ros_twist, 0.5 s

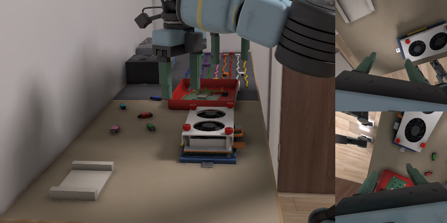R 412 -83 182, 0 0 -100, 90 44 0, 77. L 542 215 182, 0 0 -100, -65 -76 0, 77. Base. Camera 537 1070 409, 4 -95 -31, -100 -3 -4

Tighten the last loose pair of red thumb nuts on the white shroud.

finished: true
